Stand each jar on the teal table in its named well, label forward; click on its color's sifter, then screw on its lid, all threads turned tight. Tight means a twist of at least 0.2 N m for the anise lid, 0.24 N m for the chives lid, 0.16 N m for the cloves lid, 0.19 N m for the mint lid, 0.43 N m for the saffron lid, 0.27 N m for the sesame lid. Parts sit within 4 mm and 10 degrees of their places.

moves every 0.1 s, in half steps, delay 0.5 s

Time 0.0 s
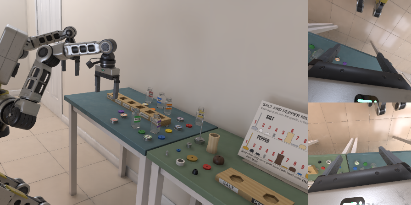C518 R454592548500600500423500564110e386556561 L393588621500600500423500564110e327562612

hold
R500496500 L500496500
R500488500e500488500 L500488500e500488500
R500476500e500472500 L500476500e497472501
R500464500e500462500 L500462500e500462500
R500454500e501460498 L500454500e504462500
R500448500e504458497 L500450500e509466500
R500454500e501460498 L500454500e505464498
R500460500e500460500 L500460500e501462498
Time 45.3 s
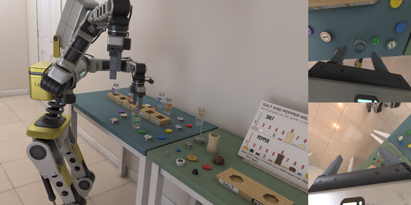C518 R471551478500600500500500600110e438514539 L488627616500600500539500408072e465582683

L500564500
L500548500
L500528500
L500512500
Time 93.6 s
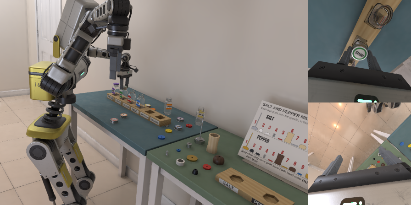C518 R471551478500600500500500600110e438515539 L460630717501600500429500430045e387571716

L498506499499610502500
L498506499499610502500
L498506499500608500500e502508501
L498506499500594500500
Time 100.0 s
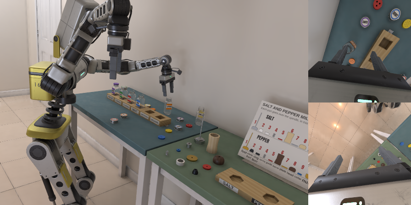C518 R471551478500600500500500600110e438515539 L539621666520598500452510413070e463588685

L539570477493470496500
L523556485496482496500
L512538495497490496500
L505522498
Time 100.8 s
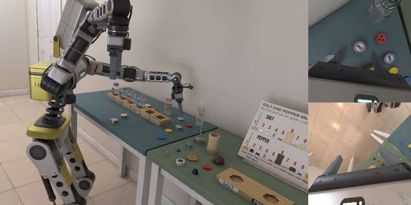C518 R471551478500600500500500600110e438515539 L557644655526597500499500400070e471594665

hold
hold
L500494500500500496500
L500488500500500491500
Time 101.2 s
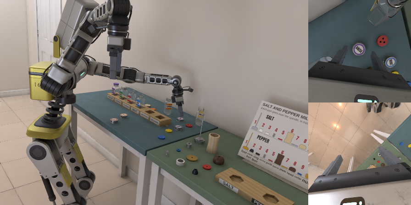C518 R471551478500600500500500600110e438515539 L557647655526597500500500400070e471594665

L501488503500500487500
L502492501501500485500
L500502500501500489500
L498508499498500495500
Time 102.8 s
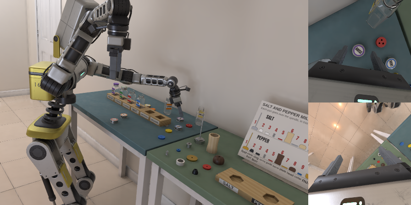C518 R471551478500600500500500600110e438515539 L558647655538593500500500400070e467599673

L500512500
L500504500
hold
L500500500500500500465
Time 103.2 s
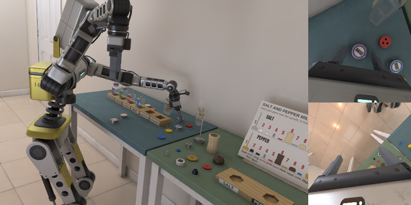C518 R471551478500600500500500600110e438515539 L557655655537593500500500400070e467602672

hold
hold
hold
hold
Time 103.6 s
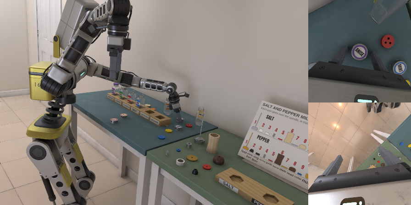C518 R471551478500600500500500600110e438515539 L557657655538593500500500400070e467603672

hold
L500486500500498500500
L496468503
L488442510496492503500
L475422519494484504500
L459408529491474504500
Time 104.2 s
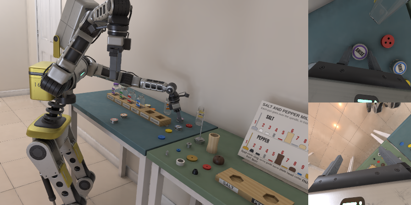C518 R471551478500600500500500600110e438515539 L557657655538593500500500400045e467603672

L445406537487464507500
L437412545485460508500
L434424547484458510500
L437450545487458509500
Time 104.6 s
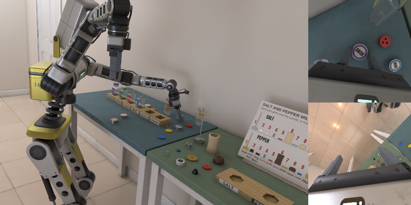C518 R471551478500600500500500600110e438515539 L556647657537593500505498400045e465599677

L440474544488458510500
L429490552486452511500
L416494561486444511500
L403496568485436512500
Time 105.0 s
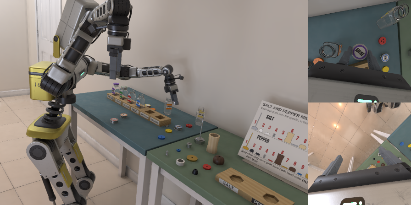C518 R471551478500600500500500600110e438515539 L543627665533594501532490406045e459593689

L400498570485432512500
L399498572487430512500
L396498573489430512500
L396496573489430512500
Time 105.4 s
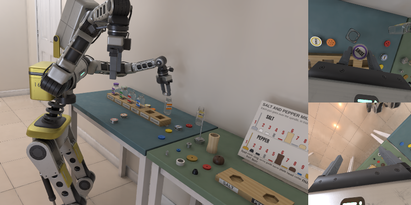C518 R472551478500600500500500600110e438515539 L528621676526597501564484424045e448593700

L396496573491428513500
L396498573494428513500
L398496574495428511500
L398496574496428512500
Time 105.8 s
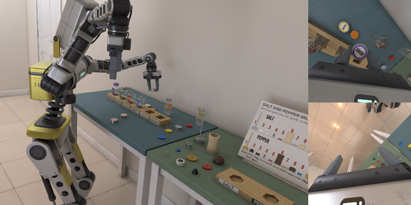C518 R471551478500600500500500600110e438515539 L506621692517599502594485468045e429591712

L399496572499430511500e411436495
L399496572502430510500e417444487
L399494572504430511500e427446481
L406496567504436511500
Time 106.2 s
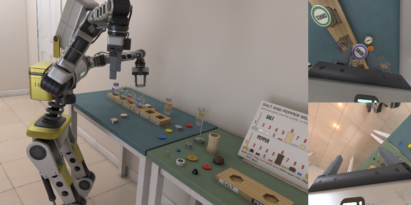C518 R471551478500600500500500600110e438515539 L483620708507600503597493523045e407578718

L419500558504444509500
L438506543505458507500
L459514529504472504500
L478516516501484503500
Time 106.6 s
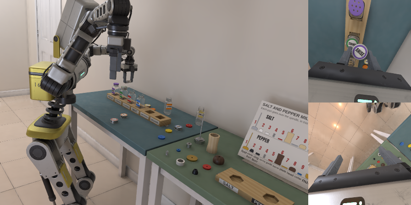C518 R471551478500600500500500600110e438515539 L460619724497600504571500570045e388564715

L489514508
L496510503502498501500
L500506500
L503504499500500500500
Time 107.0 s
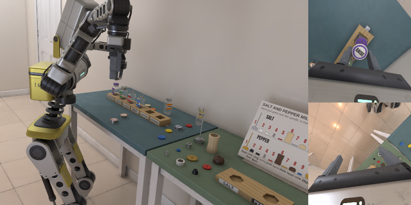C518 R471551478500600500500500600110e438515539 L444620735490599504539500592045e380558712

hold
L500502500
hold
hold
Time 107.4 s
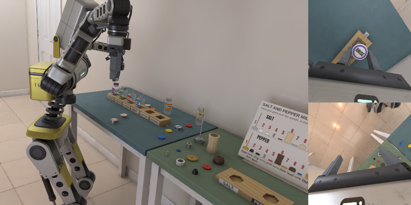C518 R471551478500600500500500600110e438515539 L441622737489599504534500594045e380558712

hold
L497508501
L496516500
L497516501
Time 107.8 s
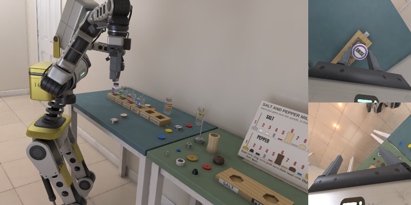C518 R471551478500600500500500600110e438515539 L442623737489599504534500594045e380558712

L500510500
L508504497
L514502494501500503500
L511502496504500513500
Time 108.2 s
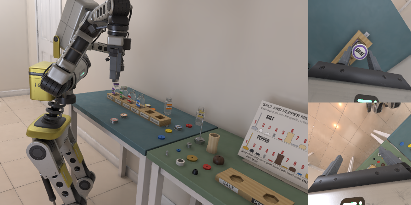C518 R471551478500600500500500600110e438515539 L441625737489599504534500594045e380558712

L503504499510500525500
L500508500512500530500
L500508500512500530500
L499506502506500519500
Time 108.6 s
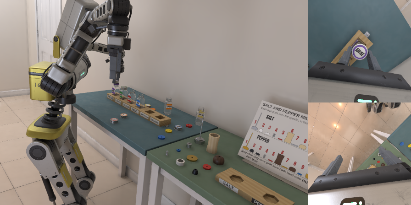C518 R471551478500600500500500600110e438515539 L443626736488599504534500594045e382559713

L497504501
hold
hold
hold
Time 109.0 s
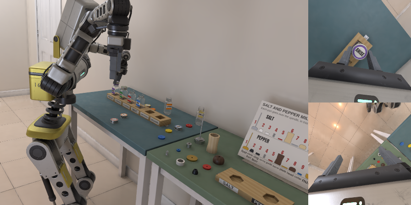C518 R471551478500600500500500600110e438515539 L443627736467594512534500594045e391563716

L500506500
L500512500500504500500
L500510500500520500500
L500504500500540500500
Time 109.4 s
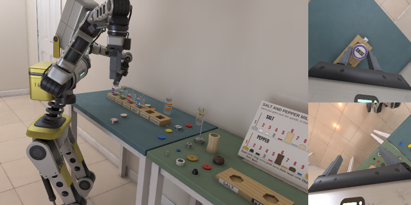C518 R471551478500600500500500600110e438515539 L443628736465593513534500594045e392564716

L499504502500556500500e479486494
L499504502500568500500
L499504502500572500500
L499504502500572500500
L499504502499574502500
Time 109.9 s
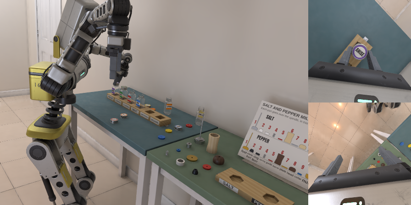C518 R471551478500600500500500600110e438515539 L443629736467593517544500590045e391562716

L500504500499574502500
L500504500500572500500e458484481
L499504502500572500500
L499504502500562500500
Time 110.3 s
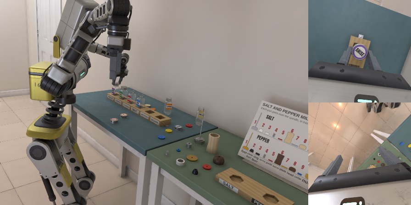C518 R471551478500600500500500600110e438515539 L443629737479593531582499557045e384557713

L500504500500550500512
L500504500499528502500
L500504500499510502500
hold
